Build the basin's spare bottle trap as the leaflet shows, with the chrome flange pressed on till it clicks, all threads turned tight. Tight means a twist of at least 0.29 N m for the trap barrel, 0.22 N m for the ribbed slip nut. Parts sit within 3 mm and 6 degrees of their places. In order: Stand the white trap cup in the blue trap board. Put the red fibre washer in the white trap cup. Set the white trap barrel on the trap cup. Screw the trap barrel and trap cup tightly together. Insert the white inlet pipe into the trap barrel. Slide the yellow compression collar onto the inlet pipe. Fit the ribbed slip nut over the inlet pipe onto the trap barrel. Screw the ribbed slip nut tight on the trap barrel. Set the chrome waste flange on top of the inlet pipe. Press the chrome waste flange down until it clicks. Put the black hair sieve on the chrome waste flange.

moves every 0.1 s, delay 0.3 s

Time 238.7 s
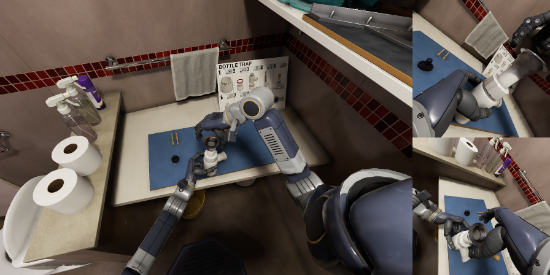C551 R502614339500600500410500544075t515502625i524592626m506592626r490540566l479539559e570613291 L502650339587514547548500412051t515490624i523425625m506424624r490457556l478458551e443627222 E486552

Rt500501500i500499500m500499500r500500499l500500499
Rm500501500r500500501l501500500
Rr500500501l500500501
Rt500503500i500495500m500495500
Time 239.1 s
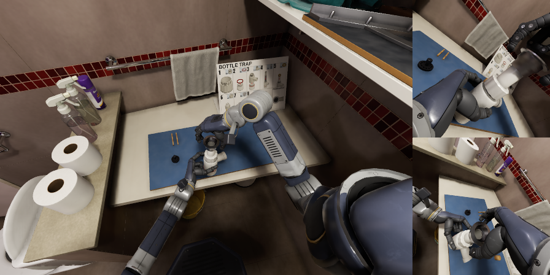C551 R501616339500600500410500545069t515505625i524590625m506588625r490540566l479539560e570614290 L502650339587514547548500412051t515490624i523425625m506424624r490457556l478458551e443627222 E486552

Rm500495500
Ri500495500m500495500
Rt500504500i500495500m500495500
Ri500495500m500495500
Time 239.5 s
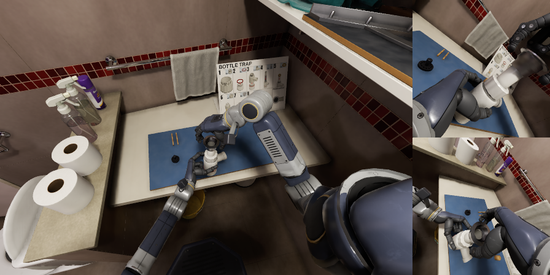C551 R501616339500600500410500545067t515506625i524588625m506588625r490540566l479539560e569614290 L502650339587514547548500412051t515490624i523425625m506424624r490457556l478458551e443627222 E486552

Rt500503500i500495500m500495500
Rt500504500i500495500m500495500 Lt501462491
Ri500495500m500495500
Rt500504500i500495500m500495500
